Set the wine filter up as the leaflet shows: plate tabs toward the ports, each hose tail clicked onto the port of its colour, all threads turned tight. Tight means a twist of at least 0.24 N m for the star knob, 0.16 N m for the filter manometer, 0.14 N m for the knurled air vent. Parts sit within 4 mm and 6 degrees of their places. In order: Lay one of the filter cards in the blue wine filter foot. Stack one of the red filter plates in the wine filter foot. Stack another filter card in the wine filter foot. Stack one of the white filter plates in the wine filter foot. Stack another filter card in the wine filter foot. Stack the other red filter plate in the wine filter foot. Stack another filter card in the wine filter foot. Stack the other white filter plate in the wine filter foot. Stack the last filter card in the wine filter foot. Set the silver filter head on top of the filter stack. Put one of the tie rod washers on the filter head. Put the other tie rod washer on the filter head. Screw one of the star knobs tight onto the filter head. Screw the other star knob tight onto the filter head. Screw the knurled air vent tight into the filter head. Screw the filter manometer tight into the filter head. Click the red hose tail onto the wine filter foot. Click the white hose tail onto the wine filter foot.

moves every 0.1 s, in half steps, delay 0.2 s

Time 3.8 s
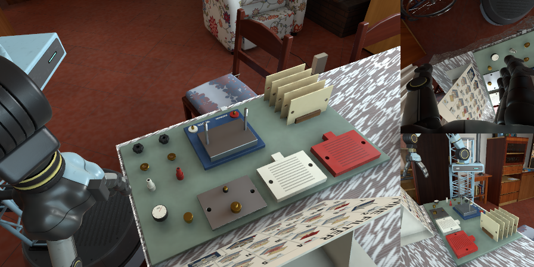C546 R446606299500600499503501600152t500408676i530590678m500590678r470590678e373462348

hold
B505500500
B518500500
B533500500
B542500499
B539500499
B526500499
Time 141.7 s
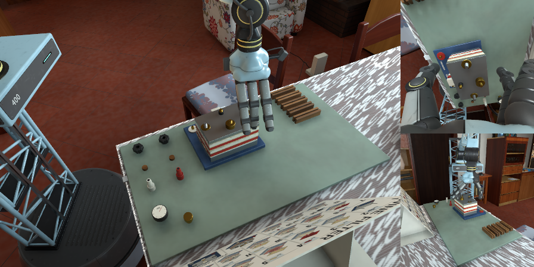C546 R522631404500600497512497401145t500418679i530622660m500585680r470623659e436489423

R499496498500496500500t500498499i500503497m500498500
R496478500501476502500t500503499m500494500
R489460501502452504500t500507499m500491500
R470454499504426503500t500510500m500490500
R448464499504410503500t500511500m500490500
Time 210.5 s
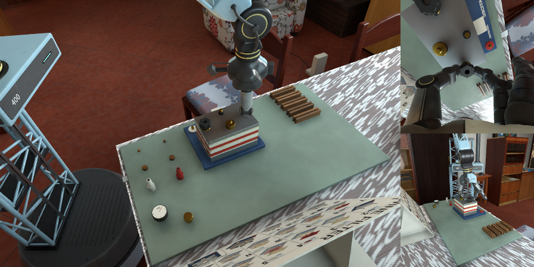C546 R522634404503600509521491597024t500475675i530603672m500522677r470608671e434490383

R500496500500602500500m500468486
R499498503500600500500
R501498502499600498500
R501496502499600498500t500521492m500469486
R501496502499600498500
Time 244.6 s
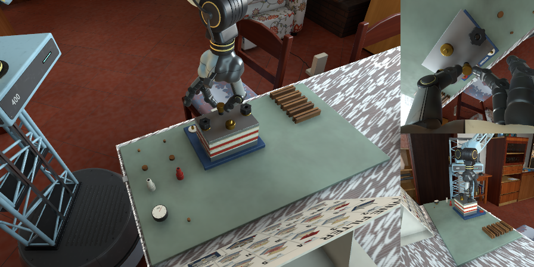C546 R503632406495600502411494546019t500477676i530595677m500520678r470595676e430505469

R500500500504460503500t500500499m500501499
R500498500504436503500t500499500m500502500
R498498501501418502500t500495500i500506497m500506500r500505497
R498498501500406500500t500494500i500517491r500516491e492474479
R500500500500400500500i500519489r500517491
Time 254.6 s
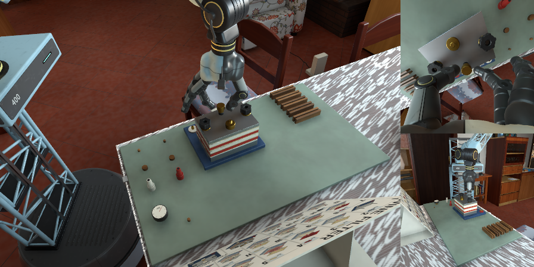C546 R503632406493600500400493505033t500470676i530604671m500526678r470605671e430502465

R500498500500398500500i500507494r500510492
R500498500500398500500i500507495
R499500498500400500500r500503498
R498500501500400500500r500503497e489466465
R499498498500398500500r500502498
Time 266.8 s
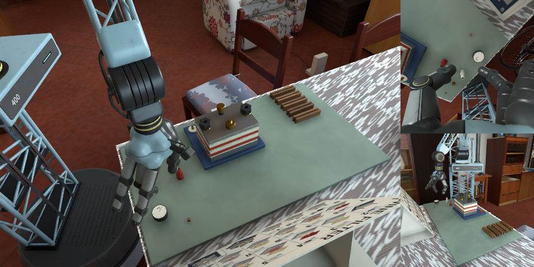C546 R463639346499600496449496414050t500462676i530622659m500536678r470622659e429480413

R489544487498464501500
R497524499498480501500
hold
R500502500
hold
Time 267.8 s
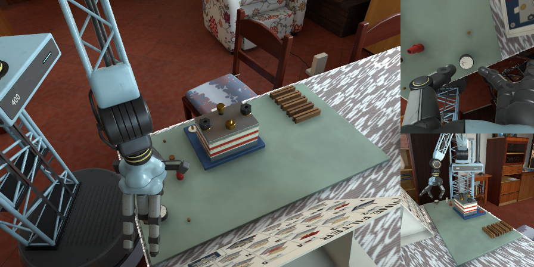C546 R457653339500600494489494401050t500462676i530625656m500536678r470622659e431484396

R501532502
R500524500
R500514500
hold
hold
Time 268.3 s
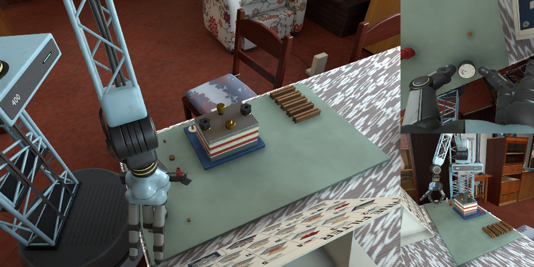C546 R458662339499600494489494401050t500462676i530625656m500536678r470622659e436490390

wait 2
Rt500503500m500497500r500503497
Rt500505500m500493500
R500500500500498500500m500495500
Rt500505500m500495500r500503497
Rt500505500m500495500
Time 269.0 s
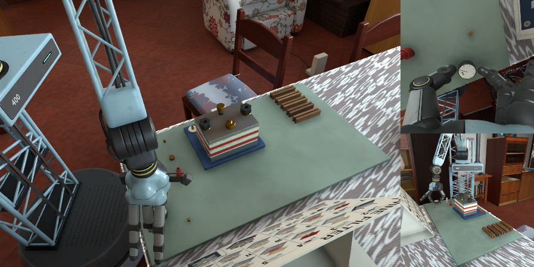C546 R458662339500600494489494401046t500464676i530625656m500533678r470622660e436490389

R499496498t500501500m500499500
R499480498t500510497i500496503m500484495r500502498
R502460504500502500500t500521492i500493506m500467486r500499501e487478533
R518438522t500529488i500493506m500457479r500495504e482466563
R535424543500500500500t500528489i500492506m500460481r500493506e477462585
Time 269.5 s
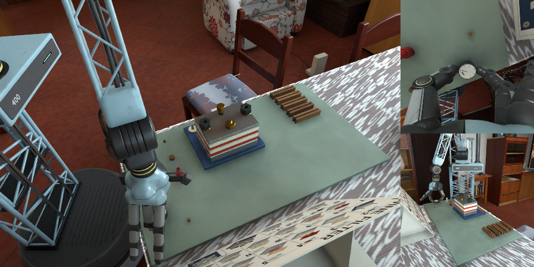C546 R458661338500600494489494401038t500468676i530624657m500529678r470620661e436489390

R553420563t500528489i500492506m500459480r500492506
R562424576500498500500i500492506r500493505
R569428584i500492505
R569426586498498501500i500492505r500499501
R569424586499496503500i500492505
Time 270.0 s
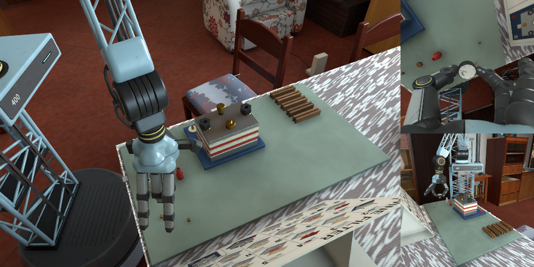C546 R467644350500600494489494401034t500470675i530613666m500527677r470610669e430481409

R569426586501496502500i500492505r500501499
R571426585i500492504
R570426583500498500500
R573430589i500495502r500497502
R571440590500496500500i500496502r500496502
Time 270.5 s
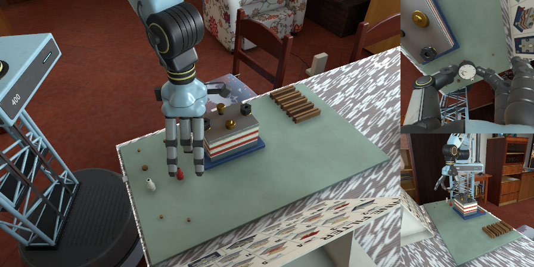C546 R484625371500600494491494401034t500470675i530601674m500527677r470607671e422476430

R559482574
R544528552e526534530
R525554528502498499500m500459481r500496502e535536516
R512548512502498499500
R501526502r500496502
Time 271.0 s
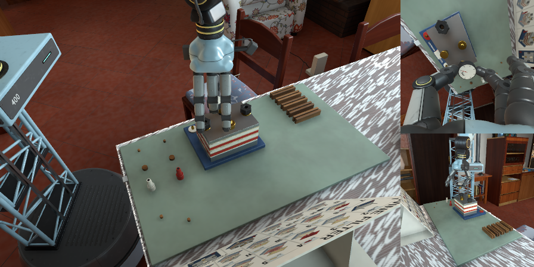C546 R500616391500600493493493400034t500470675i530595676m500527677r470603673e420478442

hold
R499502498r500497501
hold
Rr500497501
hold
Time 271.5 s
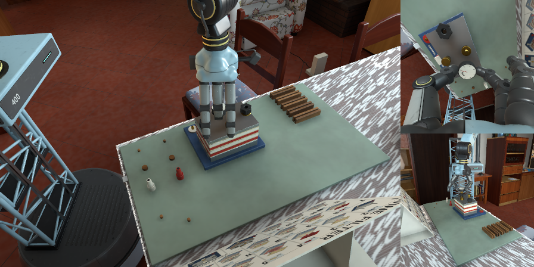C546 R502623392500600494494494400034t500470675i530594677m500527677r470598675e424482443

R501500502
R518502500
R538508499499500498500
R542514499
R533518499501500497500
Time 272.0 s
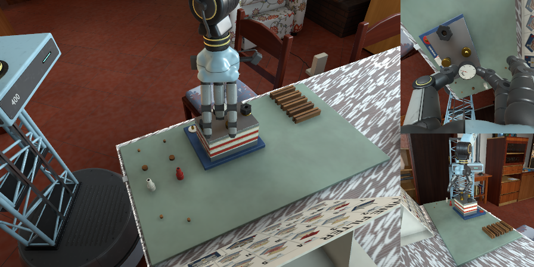C546 R504623392500600494494494400034t500470675i530594677m500527677r470596676e425482442

R515522499
R505524497501502497500
R500518500499516498500
R500508500500534500500
R502500499500556500500
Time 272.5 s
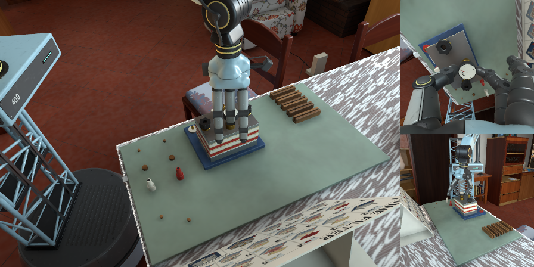C546 R509628392501600494492494400034t500470675i530594677m500527677r470596676e430488442

R502498499500574500500
R502498499499588498500
R502498499499598498500e511540546
R502498499499600498500
R504498498500600500500
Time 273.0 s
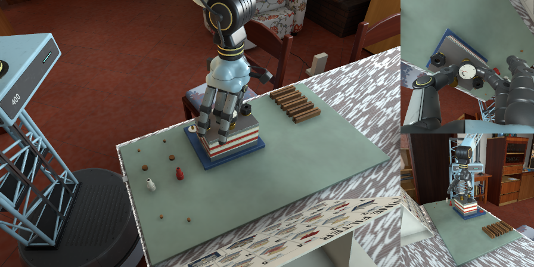C546 R509629392498600494438494422034t500470675i530594677m500527677r470596676e432494448

R501498497500600500500
R501498497500600500500
R501498497500598500500e512538528
R501498497499592498500
R499498498499582498500
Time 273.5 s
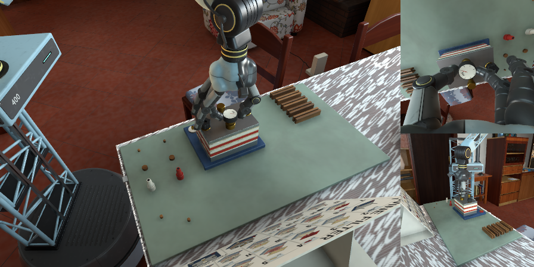C546 R509629392494600499400494498034t500470675i530594677m500527677r470596676e436503457

R499498498500568500500
R499498498500548500500
R499498498500524500500
hold
hold
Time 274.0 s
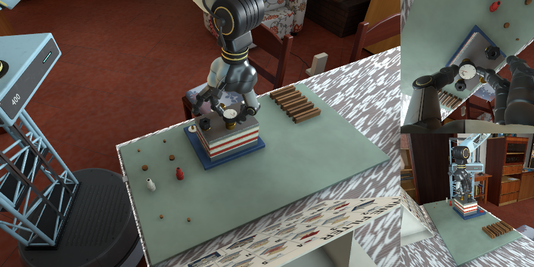C546 R509629392494600502416494555034t500470675i530594677m500527677r470596676e437510461

Rt500524491m500463483r500499500
Rt500511497m500482495
Rt500499500m500500501r500501500
R499498498500496500500m500501500r500501500
R498498501502480499500
R498498501504462498500t500500499m500500499e495486494
R498498501502438499500t500499500m500501500
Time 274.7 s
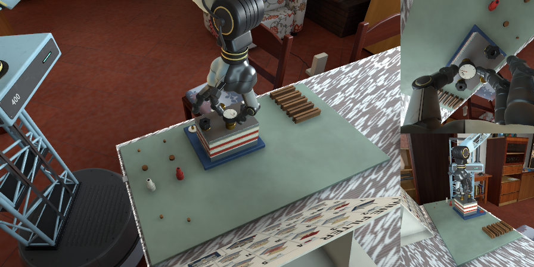C546 R509629392494600502416494555038t500468675i530594677m500529678r470596676e438510461

R500500500500420500500t500496500i500506497m500505500r500505497
R502500504500406500500t500495500i500517491m500506500r500516491
R499498503500402500500t500494500i500517491r500519489
R499498503500400500500t500497500i500516490m500502500r500519488e487466478
R500500500500400500500i500514490r500514490
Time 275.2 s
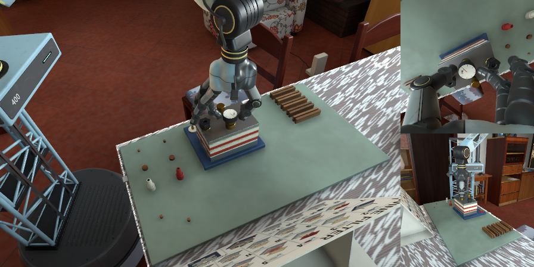C546 R509629392494600500400494501045t500465675i530600674m500533678r470601673e436504457

R499500498500400500500i500512490r500509492
R499498498500400500500i500509493r500506495
R500498500500400500500e488464466
R500500500500398500500i500505496r500505496
R500500500500398500500r500502498
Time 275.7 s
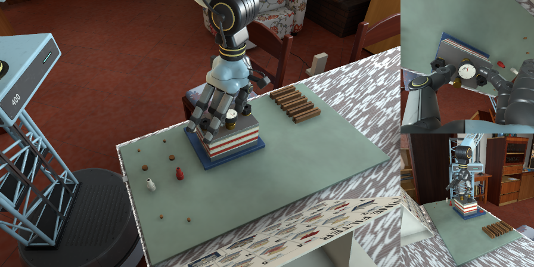C546 R509629392496600495436494423050t500462675i530621661m500535678r470621660e433495450

R499498498500398500500i500502498
R499498498500398500500r500501499
R500500500500398500500r500503497
R498500501500398500500e489472443
R500498500500398500500
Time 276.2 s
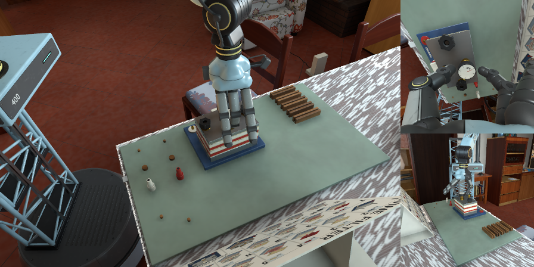C546 R509629392502600494521494402050t500462675i530624657m500535678r470622659e430486438

R500498500502398499500
R499500498503398501500
R498500496501398502500
R500500500500398500500
R500498500500398500500e494490438
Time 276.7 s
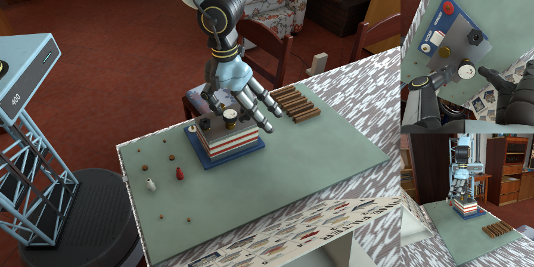C546 R509629392506600497590493457050t500462675i530624657m500535678r470623659e428480422

R499498498500398500500
R499500498501398502500
R500500500501398502500
R499500498503398501500
R500500500502396499500
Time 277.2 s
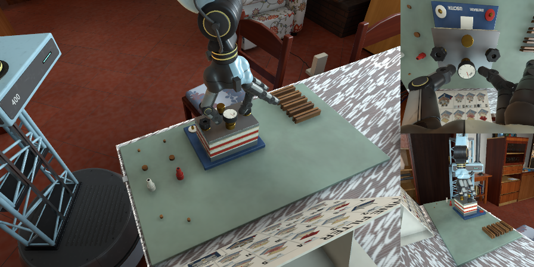C546 R509629392506600502589494545050t500462675i530624657m500535678r470623659e426477406

R499500498500394500500e500508446
R500500500500400500500
R500502500501406502500
R502500499501422502500
R502500499500438500500
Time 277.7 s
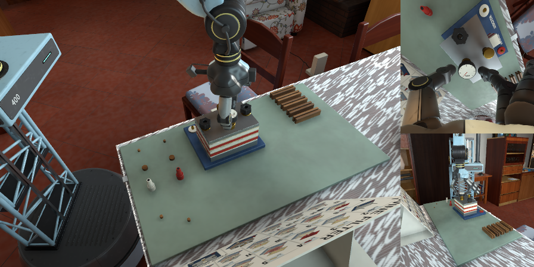C546 R509628392502600505518495598050t500462675i530624657m500535678r470623659e426479391

R501500502500462500500
hold
hold
hold
Rt500500501r500502498
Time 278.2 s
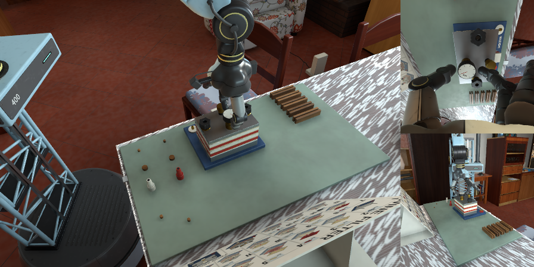C546 R509629392499600505472495596050t500462675i530624657m500535678r470622659e427481384

Rt500503501m500497501
R500500500500502500500t500507500m500493500
Rt500510500m500495500
R500500500500502500500t500505500m500495500
R500500500500504500500t500501500m500495500
